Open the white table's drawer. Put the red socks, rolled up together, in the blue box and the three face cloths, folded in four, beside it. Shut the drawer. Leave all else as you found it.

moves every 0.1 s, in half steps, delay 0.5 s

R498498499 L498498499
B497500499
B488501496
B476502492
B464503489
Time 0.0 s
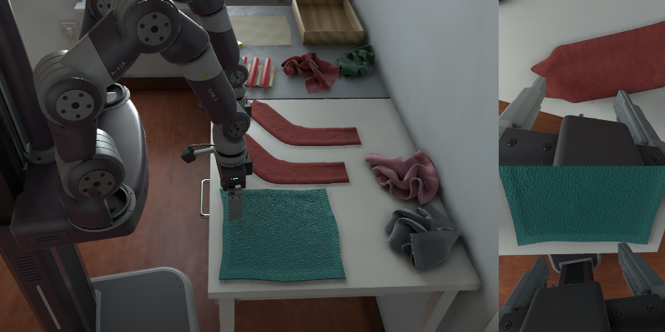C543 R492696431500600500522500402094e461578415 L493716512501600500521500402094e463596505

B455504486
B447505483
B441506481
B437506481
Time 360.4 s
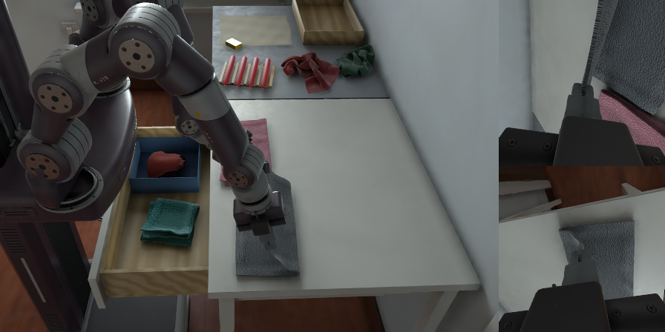C543 R513698401526597500403526499003e462582405 L512697461576564501436576498003e454593471

R469536501499500504500 L471536501501500504500
R473536500 L475536502499500504500
R479534501500500502500 L477534501499500504500
R485526501 L484526500
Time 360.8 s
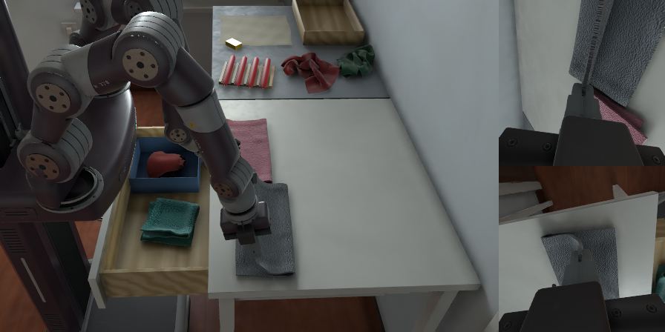C543 R506705401522597500403522498003e463585405 L505704461574568501432574498003e454597467

R489520502 L489520502
L493510503
R496502501
hold
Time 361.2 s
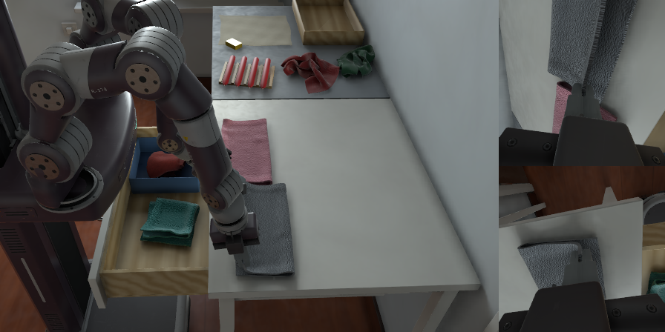C543 R500714401520598500402520498003e463593404 L498714461571570501430571498003e454604462

hold
R498496501500500500527 L500494502500500500513
L500492502
L498494501
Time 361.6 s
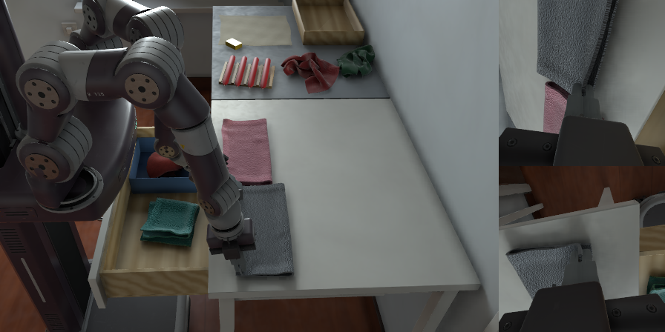C543 R498717401520598500402520498003e462595404 L497716461571570501430571498003e455607461

hold
hold
hold
hold
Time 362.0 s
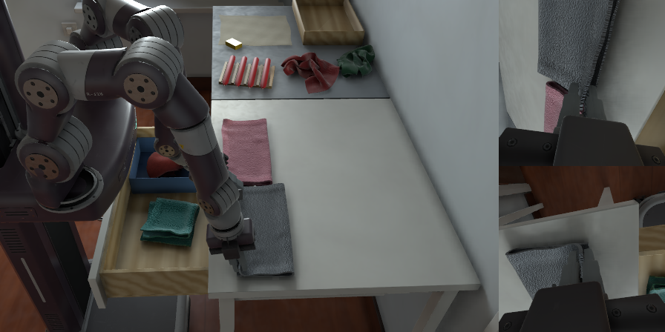C543 R498717401520598500402520498023e462595404 L497716461571570501430571498016e455607461

hold
hold
R498496501
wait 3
R498498501502500500503 L492498500500500500503
R495494503501500502507 L484496500500500502508
R491488502499500504500 L475494500
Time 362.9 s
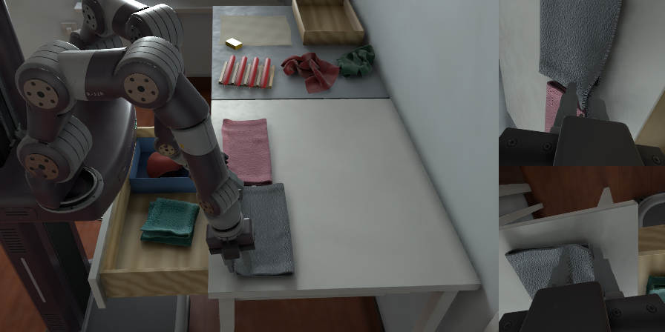C543 R498717401520598500402520498030e462595404 L497716461571570501430571498016e454606461

R489484502501500504503 L471490501500500500504
R490478500501500506500 L471484501
R490472500498500508500 L475480500502500500503
R493470503499500506500 L484474500
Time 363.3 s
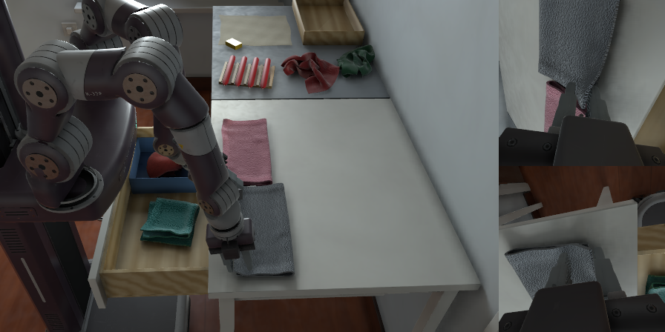C543 R498717401519598501402519498037e462595404 L496716461571571501429571498024e454606461

R496472501501500504500 L489470502500500502503
R496472499501500504500 L491466502
R496470501499500506500 L494464501500500502500
R500468502499500506500 L496466501501500506500
